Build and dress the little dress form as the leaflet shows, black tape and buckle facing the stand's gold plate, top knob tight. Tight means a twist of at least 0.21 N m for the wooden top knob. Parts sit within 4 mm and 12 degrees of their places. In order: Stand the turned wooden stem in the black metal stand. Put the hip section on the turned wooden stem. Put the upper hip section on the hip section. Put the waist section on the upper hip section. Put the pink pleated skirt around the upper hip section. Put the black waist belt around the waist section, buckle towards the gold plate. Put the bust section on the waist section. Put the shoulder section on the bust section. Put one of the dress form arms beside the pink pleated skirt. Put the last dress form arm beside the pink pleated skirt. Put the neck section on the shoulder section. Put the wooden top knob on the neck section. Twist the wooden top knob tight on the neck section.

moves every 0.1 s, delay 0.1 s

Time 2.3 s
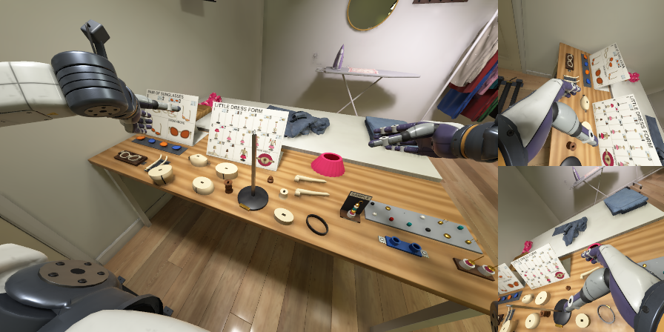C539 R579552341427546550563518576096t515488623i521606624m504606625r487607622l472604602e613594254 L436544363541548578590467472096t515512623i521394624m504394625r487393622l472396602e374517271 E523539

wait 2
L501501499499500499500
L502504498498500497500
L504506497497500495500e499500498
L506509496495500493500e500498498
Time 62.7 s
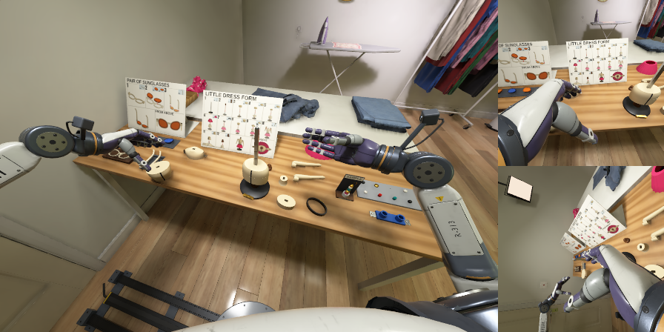C546 R541559337403475505493546589096t515488623i521606624m504606625r487607622l472604602e617608249 L421589351559581506496510401096t515509624i521398625m504398626r487397622l473402605e359557247 E492546

R512468503473494540500e510488495
R516470507470494541500e510488495
R521475512467494543500e509488495
R524481515466493543500e509488496
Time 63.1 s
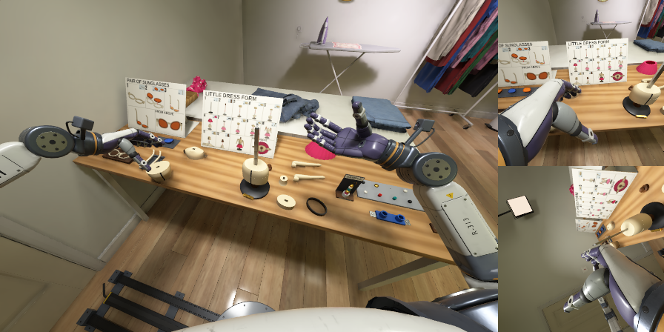C546 R547545338429431517456561565096t515488623i521606624m504606625r487607622l472604602e621603248 L421589351559581506496510401096t515509624i521398625m504398626r487397622l473402605e359557247 E492546

R525487517466492542500e508489496
R524492517466490541500e506491497
R522496516467489540500e504494498
R520500514468488539500e502496498
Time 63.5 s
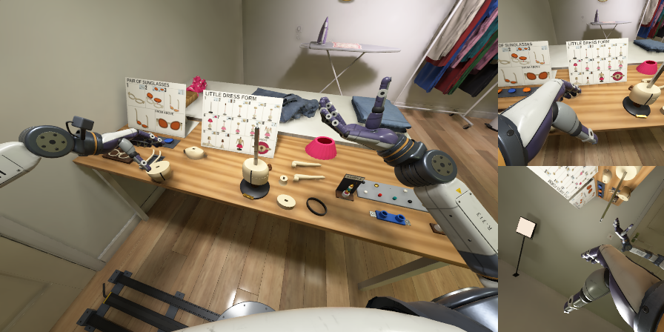C546 R558538346472418550417546530096t515488623i521606624m504606625r487607622l472604602e625598246 L421589351559581506496510401096t515509624i521398625m504398626r487397622l473402605e359557247 E492546

R518503513468486539500e502497498
R515505511470486538500e501498498
R513507511470486538500e501498498
R511510510470485538500e501498498
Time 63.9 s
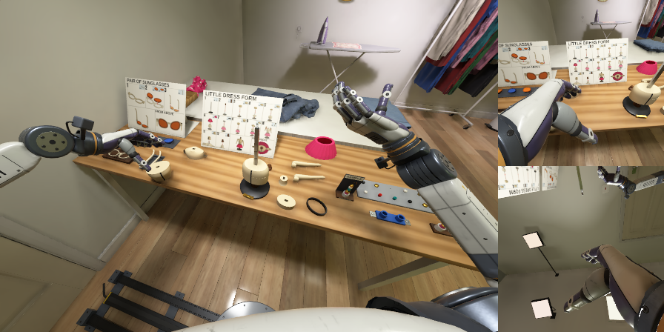C546 R567539353500441581400501501096t515488623i521606624m504606625r487607622l472604602e626596245 L421589351559581506496510401096t515509624i521398625m504398626r487397622l473402605e359557247 E492546

R509512510470485537500e501498498
R508514509470486537500e501498498
R508515508469487538500
R509519506466488540500
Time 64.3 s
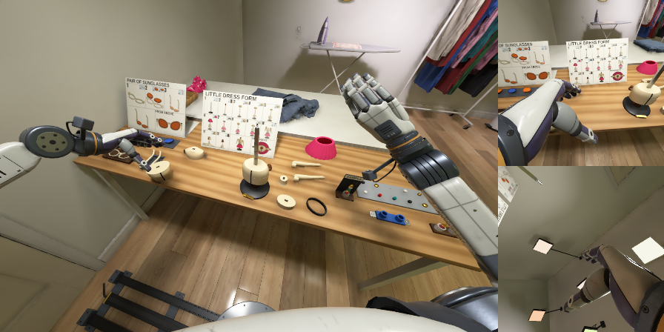C546 R571546357502482598415449492096t515488623i521606624m504606625r487607622l472604602e627595244 L421589351559581506496510401096t515509624i521398625m504398626r487397622l473402605e359557247 E492546

R512521504462489543500
R514523500460492543500
R514522495462495540500
R512523492464497536500e499502489
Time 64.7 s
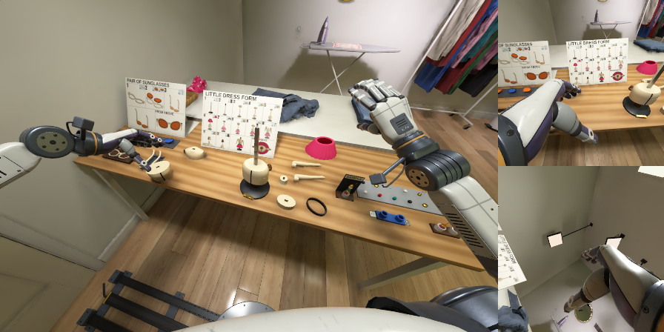C546 R575556359483529594457412520096t515488623i521606624m504606625r487607622l472604602e627595242 L421589351559581506496510401096t515509624i521398625m504398626r487397622l473402605e359557247 E492546

R510524490465498534500e500500489
R508526489466500532500e499501490
R507529488467501531500
R505532488468502528500
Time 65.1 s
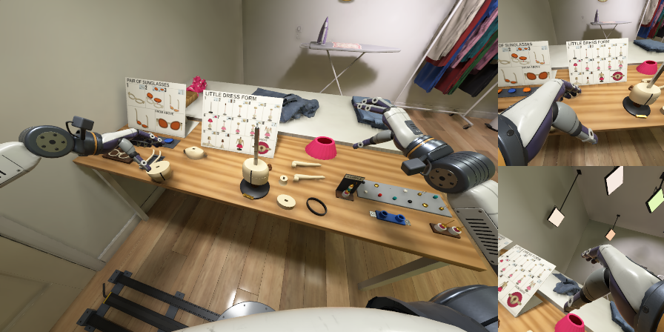C546 R578567354458557571499422562096t515488623i521606624m504606625r487607622l472604602e626596237 L421589351559581506496510401096t515509624i521398625m504398626r487397622l473402605e359557247 E492546

R503535488469501525500
R501534488472501522500e495506494
R499532488475501519500e494508495
R497529488477501516500e495507496
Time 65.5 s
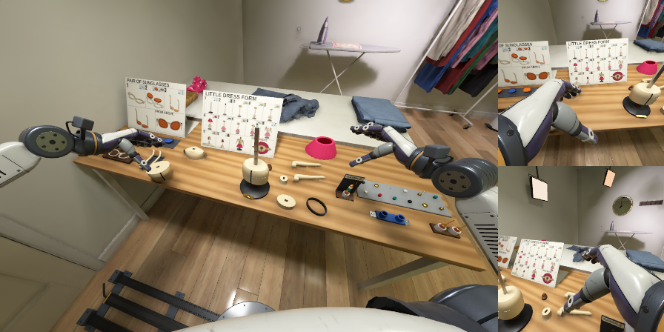C546 R578581348437563545523459588096t515488623i521606624m504606625r487607622l472604602e625598234 L421589351559581506496510401096t515509624i521398625m504398626r487397622l473402605e359557247 E492546

R497525489481500513500e497504497
R497520491484500510500e497505498
R498516493488500508500
R498510495492500505500
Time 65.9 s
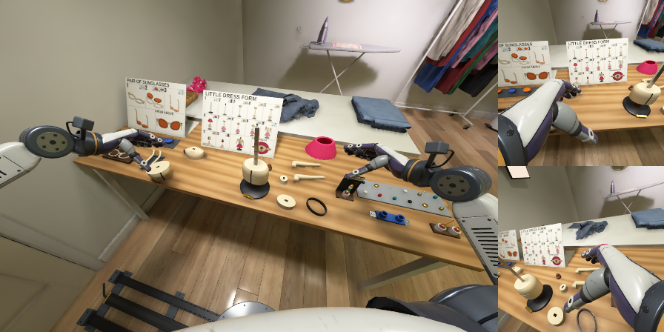C546 R577591343425559528529491595096t515488623i521606624m504606625r487607622l472604602e623600232 L421589351558581506496510401096t515509624i521398625m504398626r487397622l473402605e359557247 E492546

R499506496495500503500
R499502498
hold
hold
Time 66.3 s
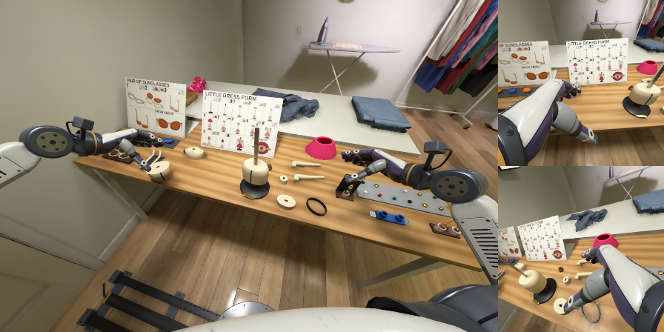C546 R576594341421557524529500596096t515488623i521606624m504606625r487607622l472604602e622601232 L421589351558581506496510401096t515509624i521398625m504398626r487397622l473402605e359557247 E492546

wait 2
Ri501500500r500489501l500498501
Ri502500500m501500500r500458494l502476507
Ri502500500m502500500r502437467l506446496
Rm502500500r503451448l507440468
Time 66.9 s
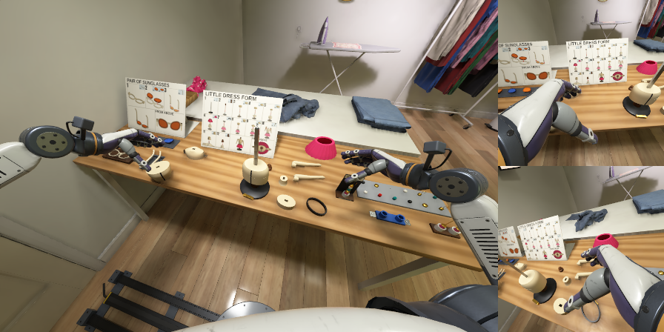C546 R576594341422557524529500596096t515488623i522605624m504606625r487588622l473597606e622601232 L421589351558581506496510401096t515509624i521398625m504398626r487397622l473402605e359557247 E492546

Rr502479458l504463455
Rl501490466
Rl500500487
Rt500501500i500499500m500499500r500501495l501501494
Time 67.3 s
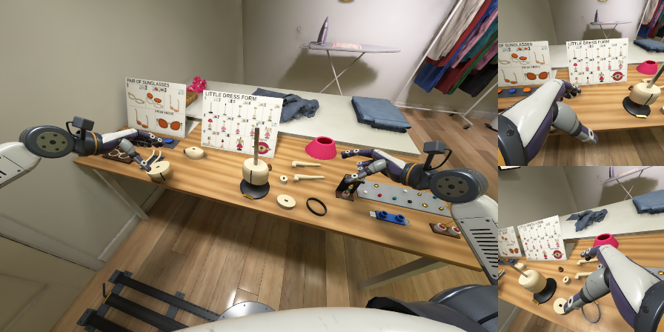C546 R576594341422557524529500596096t515488623i523606624m506606625r490539571l478538566e622601232 L421589351558581506496510401096t515509624i521398625m504398626r487397622l473402605e359557247 E492546

R497503503500505500500t500505502i500494502m500497501
R491507508500512500500t500521504i500487503m500489501r500500497l501501497
R485512510500518500500t500510502i500495501m500497500r500500499
R480516510500521500500t500520502i500491501m500492500r500500497l500501498
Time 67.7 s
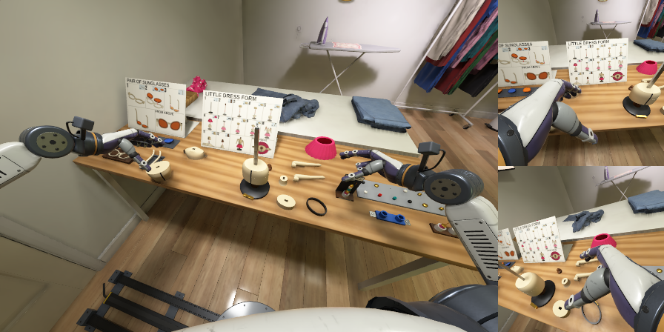C546 R575595343424557529536500593090t515495625i523599626m506602626r490540566l479539560e622602232 L421589351558581506496510401096t515509624i521398625m504398626r487397622l473402605e359557247 E492546

R478519508500521500500t500490498i501506498m500502499r500501500l500500501
R478519507500521500500r500500501l500500501
R478519505500521500500i500507499
R477518503501521499500m500502500
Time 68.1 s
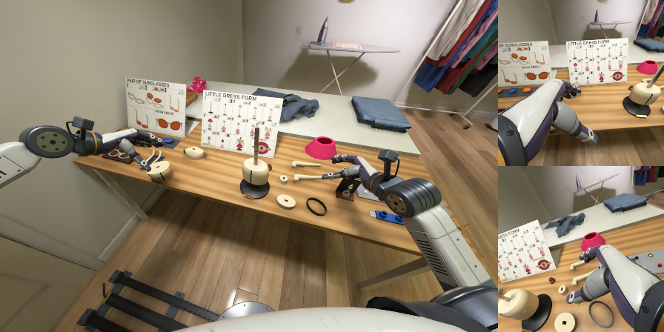C546 R567603347435557550561501579087t515497625i524599626m506600625r490540566l479539559e612613235 L421589351558581506496510401096t515509624i521398625m504398626r487397622l473402605e359557247 E492546

R477518501501521499500
R477518500500521500500
R478518498500521500500
R477517497500521499500
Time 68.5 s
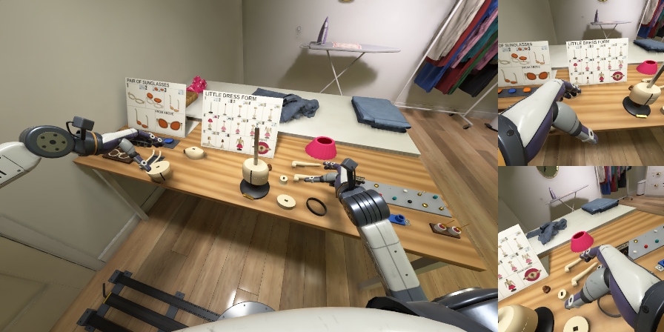C546 R558610348452557567581500558094t515492624i523601626m506601625r490540566l479539560e590629238 L421589351558581506496510401096t515509624i521398625m504398626r487397622l473402605e359557247 E492546

R477516495500521499500e449516503
R477516494499521500500e466509508
R479516492500521500500e479504512
R480515491500521499500e482503516
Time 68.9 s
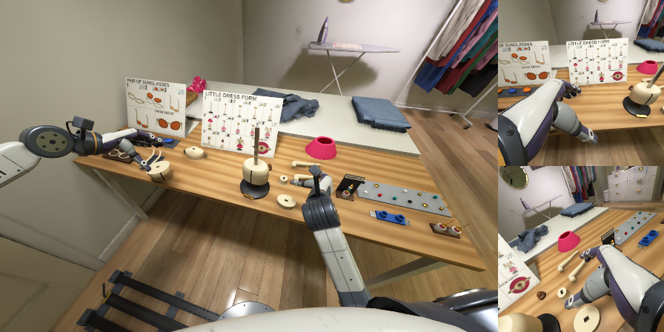C546 R550616347473557578595500532094t515492624i523601626m506601625r490540566l479539560e570636240 L421589351558581506496510401096t515509624i521398625m504398626r487397622l473402605e360557247 E492546

R479514489500521499500e476503514
R479514488500521500500e466503509
R479514487500521500500
R480514486499520500500e462501505
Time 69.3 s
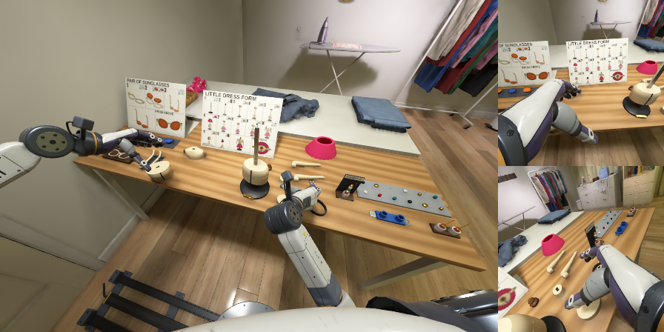C546 R542622342498557582600500503094t515492624i523601626m506601625r490540566l479539560e559637244 L421589351558581506496510401096t515509624i521398625m504398626r487397622l473402605e359557247 E492546

R480514485499520500500e473499512
R482515485500520500500e483498519
R485517488500519500500e484498515
R489520491500516500500e478498505
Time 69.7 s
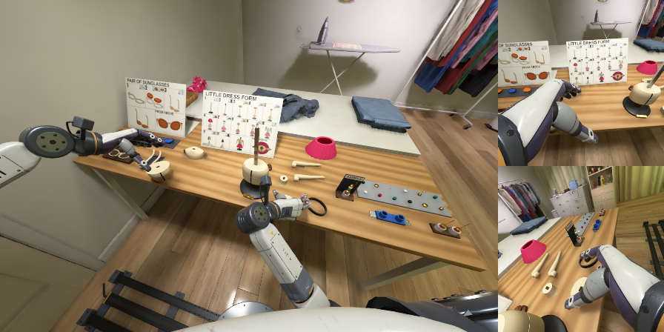C546 R535628336521557579597500474094t515492624i523601626m506601625r490540566l479539560e547637248 L421589351558581506496510401096t515509624i521398625m504398626r487397622l473402605e360557247 E492546

R494516495499511500500e480498497
R498509498
hold
hold
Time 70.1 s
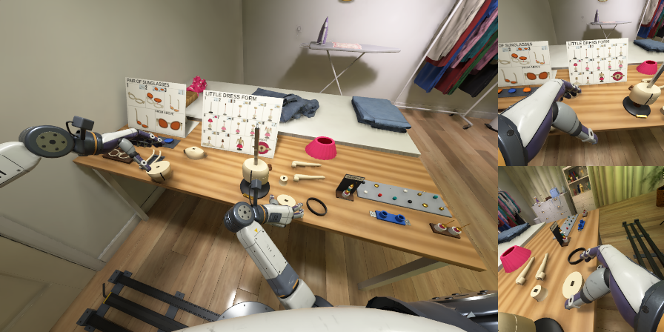C546 R532634334534557575591499459094t515492624i523601626m506601625r490540566l479539560e541636249 L421589351558581506496510401096t515509624i521398625m504398626r487397622l473402605e360557247 E492546

hold
hold
R503510508e509501507
R507521515500499501500e518501515
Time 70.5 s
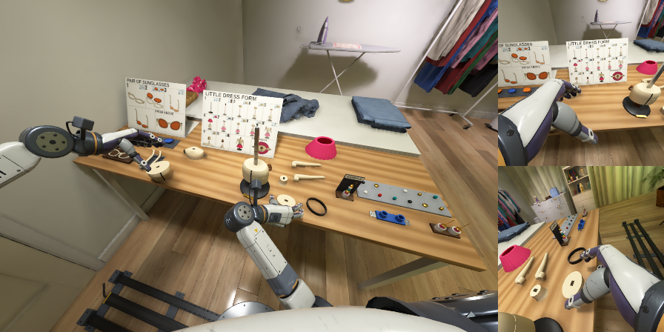C546 R532634334534557575591499459094t515492624i523601626m506601625r490540566l479539560e541636249 L421589351559581506496510401096t515509624i521398625m504398626r487397622l473402605e360557247 E492546

R509524518e520500516
R508521515e513499511
R505516512
R503513508
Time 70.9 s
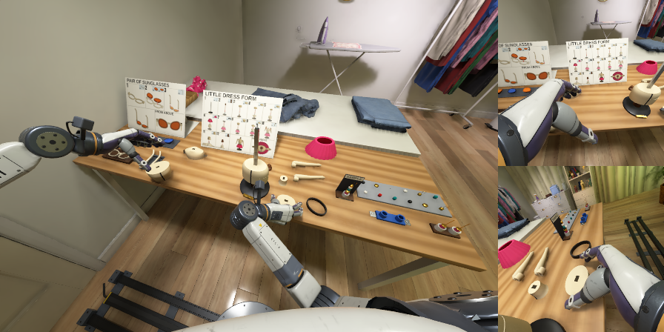C546 R535643340533557575591500460094t515492624i523601626m506601625r490540566l479539560e547636254 L421589351558581506496510401096t515509624i521398625m504398626r487397622l473402605e359557247 E492546

R502507505
hold
hold
Rt500505500i500496500m500495500
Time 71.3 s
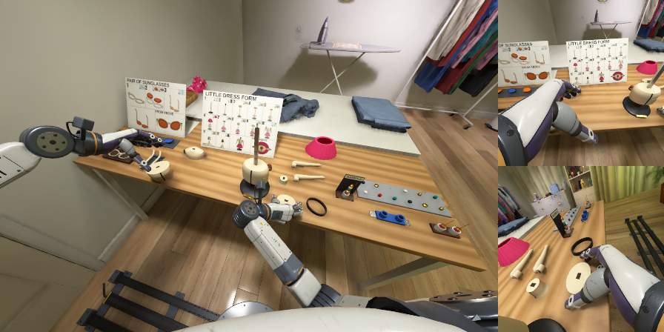C546 R536646342533557575592500460094t515492624i523601626m506601625r490540566l479539560e547636255 L421589351558581506496510401096t515509624i521398625m504398626r487397622l473402605e359557247 E492546

hold
Rt500505500i500496500m500495500
Rt500505500i500497500m500495500
Rt500505500i500497500m500495500
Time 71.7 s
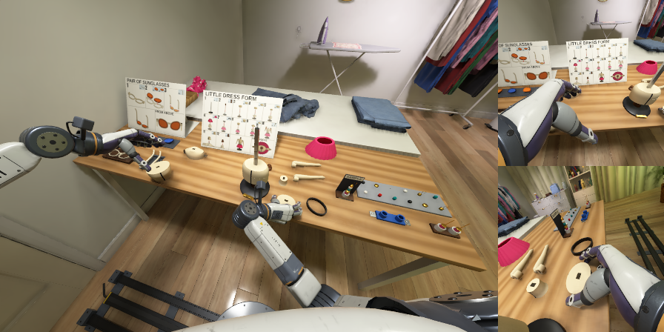C546 R536646342533557575592500460083t515498624i523596626m506596625r490540566l479539560e547636255 L421589351558581506496510401096t515509624i521398625m504398626r487397622l473402605e359557247 E492546

Rt500505500i500497500m500495500
Rt500505500i500497500m500495500
Rt500505500i500497500m500495500
Rt500499500i500497500m501500500
Rt500499500i500497500m500501500
Ri500497500
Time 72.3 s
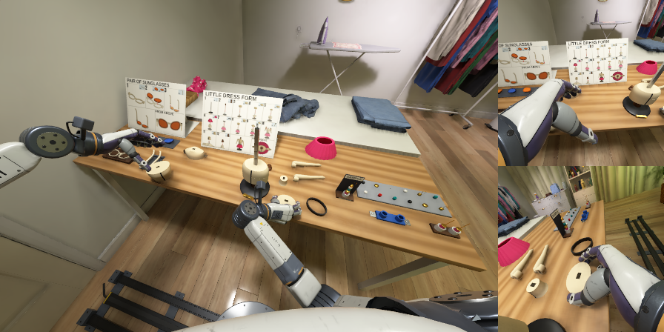C546 R536646342533557575592500460073t515503624i523591626m506591625r490540566l479539560e547636255 L421589351558581506496510401096t515509624i521398625m504398626r487397622l473402605e359557247 E492546

Ri500497500
Ri500497500
Rt500507501i500499500m500497500r500500499
Rt501519500i500494500m500491499r500500497l500500498
Rt501530498i499488500m500486499
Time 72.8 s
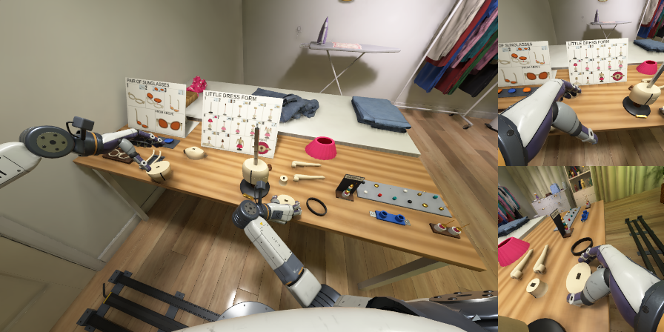C546 R536646342533557575592500460071t515504625i523589626m506591625r490540566l479539560e547636255 L421589351558581506496510401096t515509624i521398625m504398626r487397622l473402605e359557247 E492546

Rt501530497i499486500m500485498r500500497l501500497
R500501500t501529496i499486499m500483497r500500497
Rt501528496m500478497r500500497l501501498
Rr500500497l501500498
Rr500500497l500500498
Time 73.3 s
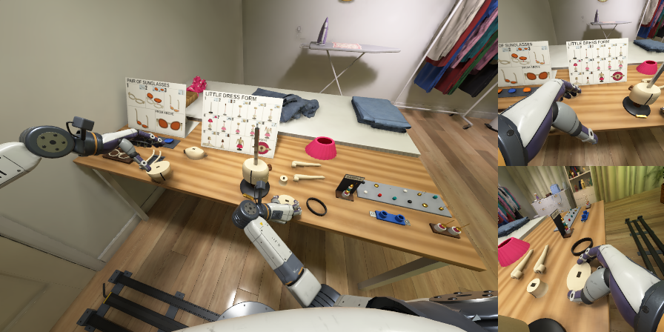C546 R536646342533557575592500460064t516508625i524582626m506592626r490540561l479540555e547636255 L421589351558581506496510401096t515509624i521398625m504398626r487397622l473402605e359557247 E492546

hold
R500494501r500501497l500500498
R500480502500498500500
R499465505501494500500e498500503
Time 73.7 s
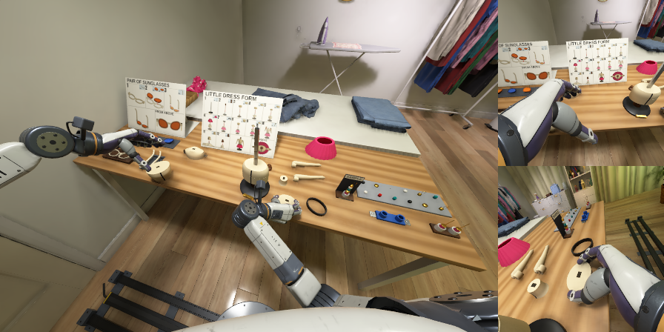C546 R536644342533558575592500460064t516508625i524582626m505592626r490540558l479540553e547636255 L421589351558581506496510401096t515509624i521398625m504398626r487397622l473402605e359557247 E492546

R499454510501489500500t500528495i498491499r499501499l500501499e498500503
R498452514500484500500e504499508
R498456517500481500500e513498512
R498465517500480500500t499528496r500502499l500501499e518498513
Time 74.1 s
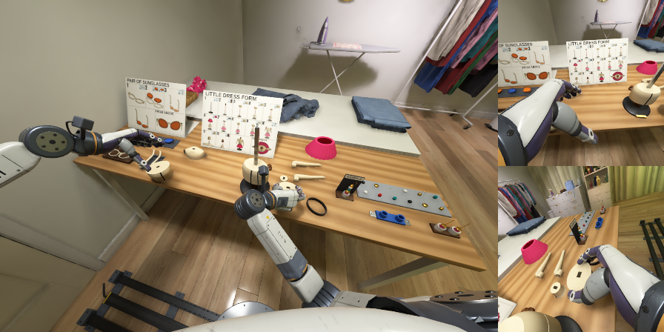C546 R535626347519558580597500477064t516508624i524582625m505592626r490541557l478541552e547636258 L421589351559581506496510401096t515509624i521398625m504398626r487397622l473402605e360557247 E492546

R498469517501480500500
R498472516501479500500e525497515
R498474515501479500500e528495516
R498476515500479500500e527494515
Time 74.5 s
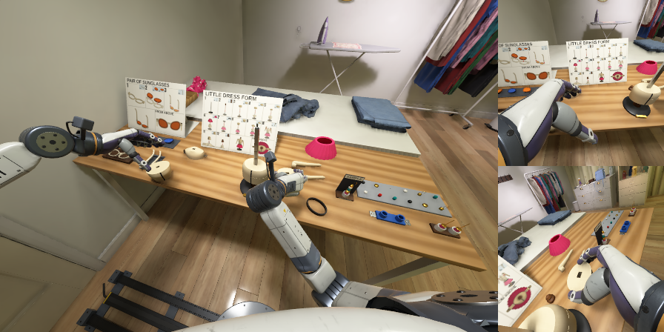C546 R533614354495557582600500505064t515508624i524582625m505592626r490543556l478541551e555635263 L421589351559581506496510401096t515509624i521398625m504398626r487397622l473402605e360557247 E492546

R498477515500479500500
R498478515500479500500
R498479514501479500500
R498479514501480500500
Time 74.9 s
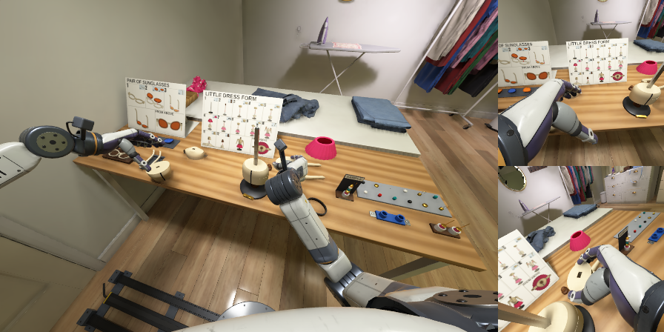C546 R531605360472557577594500534064t515508624i524582625m505592626r490543556l478541551e564632269 L421589351559581506496510401096t515509624i521398625m504398626r487397622l473402605e359557247 E492546

R498480513500480500500e524490514
R497480513500479500500e525488516
R497481512501479500500m502478496
R497481512501480500500
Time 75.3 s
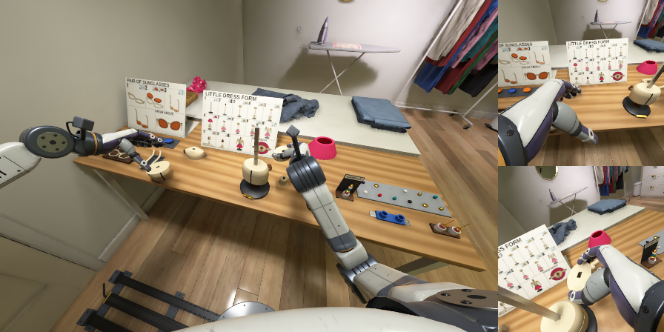C546 R529597365451557566580500559064t515508624i524582625m505592626r490543556l478541551e573628275 L421589351558581506496510401096t515509624i521398625m504398626r487397622l473402605e359557247 E492546

R497481512500480500500
R497481512500479500500
R496482511500479500500
R496482510500479500500
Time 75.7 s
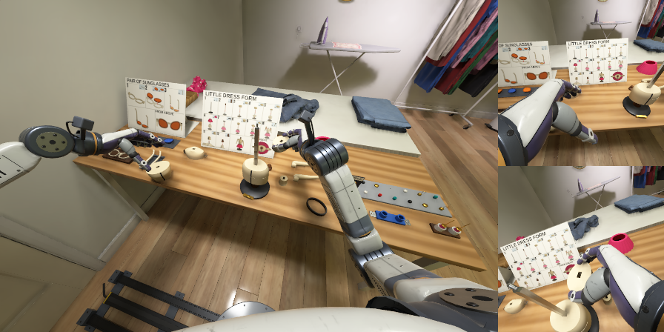C546 R527589369434557550560500580064t515508624i524582625m506592625r490543556l478541551e582623281 L421589351559581506496510401096t515509624i521398625m504398626r487397622l473402605e359557247 E492546

R496481509500479500500
R496481509500479500500
R495482508500480500500
R494482508500480501500
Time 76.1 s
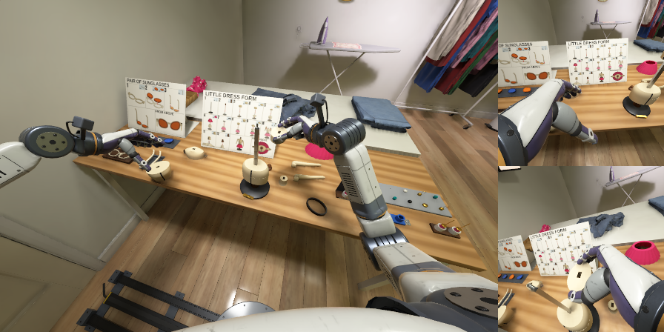C546 R524582372423557528534500594064t515508624i524582625m506592625r490543556l478541551e588615287 L421589351558581506496510401096t515509624i521398625m504398626r487397622l473402605e359557247 E492546

R494482507500480501500
R494482506500479500500
R494482505500479500500
R493482505500479500500
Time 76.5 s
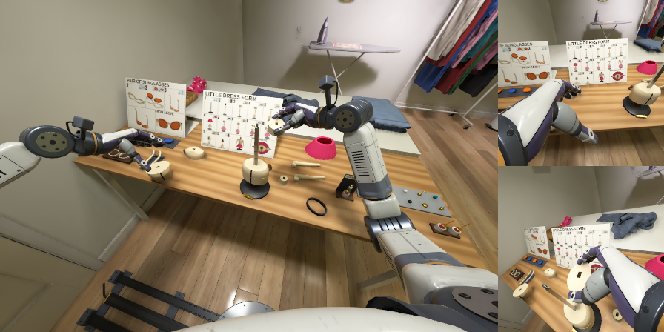C546 R522574374418557505506500600064t515508624i524582625m506592625r490543556l478541551e591608295 L421589351558581506496510401096t515509624i521398625m504398626r487397622l473402605e359557247 E492546

R492483504500480501500
R491483503501480501500
R491484502500480500500
R492483502500479500500
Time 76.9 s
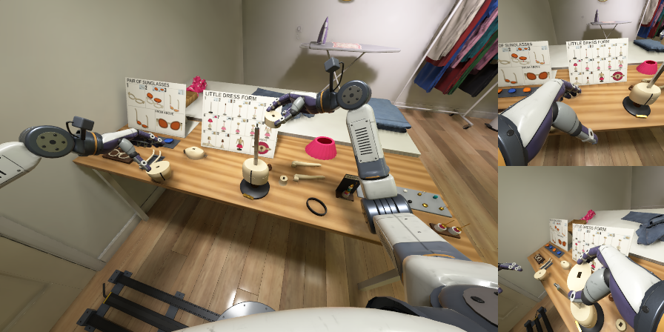C546 R518567374419556482478499597064t515508624i524582625m506592625r490543556l478541551e588600304 L421589351558581506496510401096t515509624i521398625m504398626r487397622l473402605e359557247 E492546

R491483501500479500500
R490484499500480500500t502528496i497491499
R489485498500480500500
R489486497500480500500
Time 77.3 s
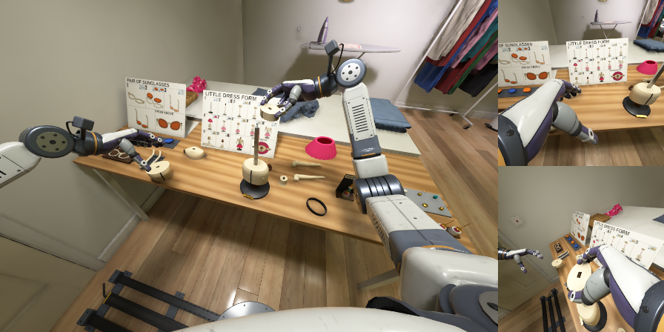C546 R515561373428556459450499587064t515508624i524582625m506592625r490543556l478541551e582591313 L421589351558581506496510401096t515509624i521398625m504398626r487397622l473402605e359557247 E492546

R488487496500479500500
R488489495501480500500
R487491493501480500500
R487495491500480499500
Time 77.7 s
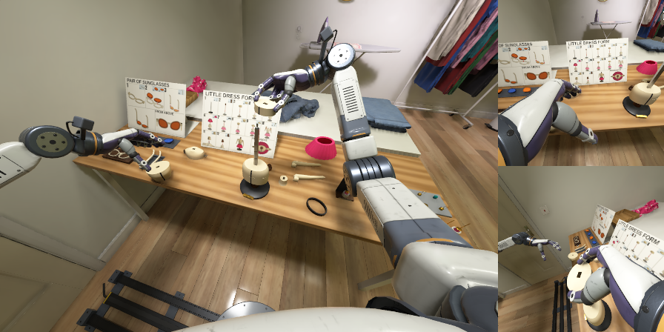C546 R511556371442557441428499569064t516508624i524582625m506592625r490543556l478541551e574581320 L421589351558581506496510401096t515509624i521398625m504398626r487397622l473402605e359557247 E492546

R486500490500480499500
R488509491500483500500e488488506
R491519493500488500500e499497501
R496520496500494500500e505502499
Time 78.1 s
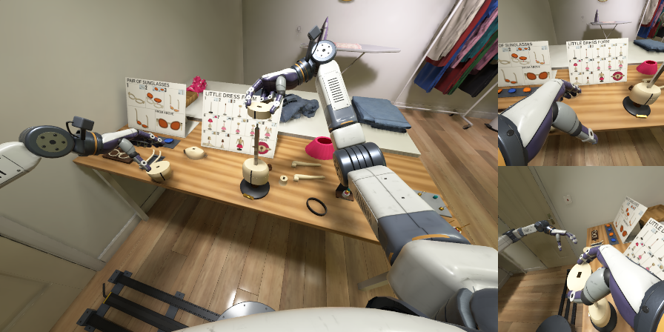C546 R506557366460557428412499548064t516508624i524582625m506592625r490543556l478541551e567574324 L421589351559581506496510401096t515509624i521398625m504398626r487397622l473402605e360557247 E492546

hold
R500503499
R500500500500500500500
hold
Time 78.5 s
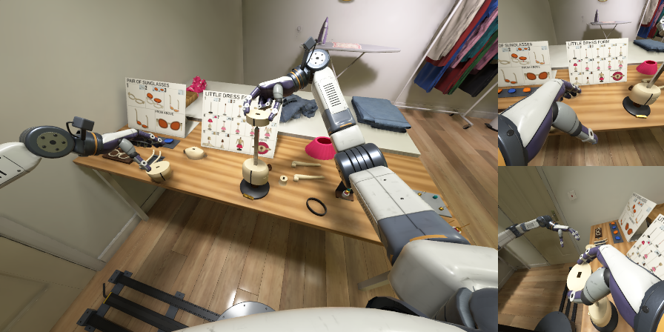C546 R506562365462557427411499545064t516508624i524582625m506592625r490543556l478541551e568575323 L421589351558581506496510401096t515509624i521398625m504398626r487397622l473402605e359557247 E492546

R500500500
hold
hold
hold
R500502500499501502500
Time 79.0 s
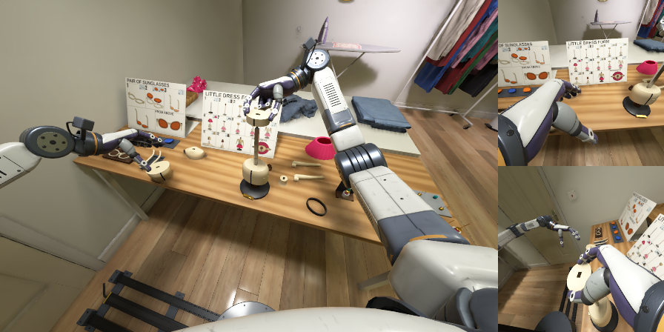C546 R506562365463557427411499545064t516508624i524582625m506592625r490543556l478541551e568575323 L421589351558581506496510401096t515509624i521398625m504398626r487397622l473402605e359557247 E492546

R500504500499502503500
R500509500t500528496m502479497
R500512499
R500515499
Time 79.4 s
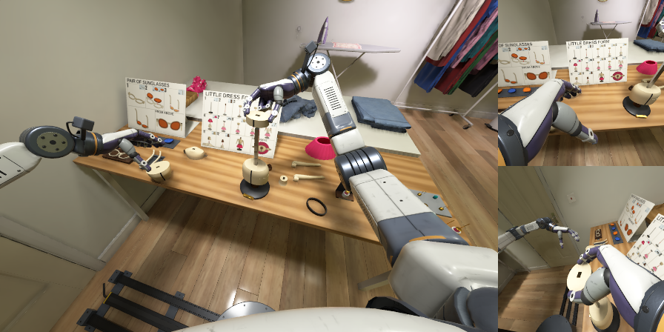C546 R506563365460555427412497546064t516508624i524582625m506592625r490543556l478541551e568577322 L421589351558581506496510401096t515509624i521398625m504398626r487397622l473402605e359557247 E492546

R500513500
R500508500
R500504500
hold
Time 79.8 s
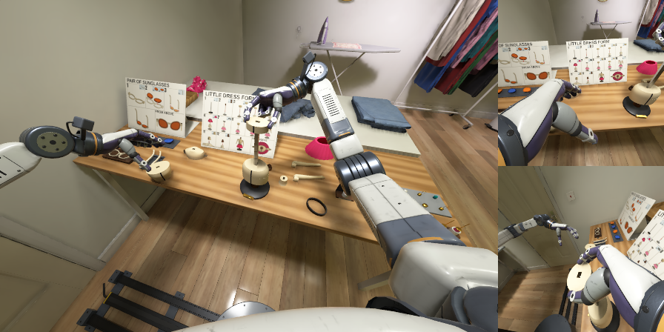C546 R506568365460555427411497546064t515508624i524582625m506592625r490543556l478541551e569580321 L421589351558581506496510401096t515509624i521398625m504398626r487397622l473402605e359557247 E492546

hold
hold
R500520500
R500541500
R500554500
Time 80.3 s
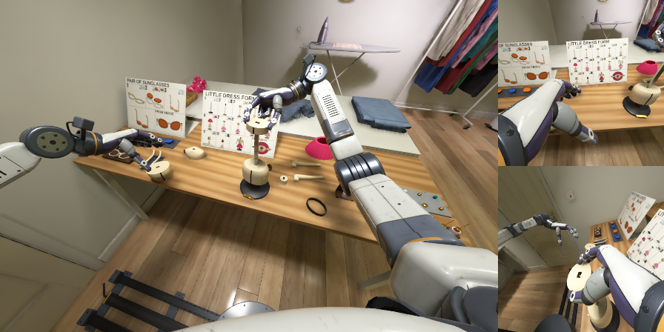C546 R506571365460555427411497546064t515508624i524582625m506592625r490543556l478541551e569581321 L421589351558581506496510401096t515509624i521398625m504398626r487397622l473402605e360557247 E492546

R500552500
R500550499
R500546499
R500541500
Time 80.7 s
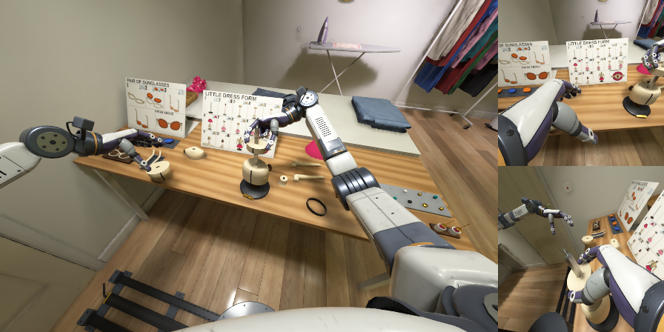C546 R506592365460555427411497546064t515508624i524582625m506592625r490543556l478541551e569591316 L421589351558581506496510401096t515509624i521398625m504398626r487397622l473402605e359557247 E492546

R500535500
R501528499
R501520499
R500511500
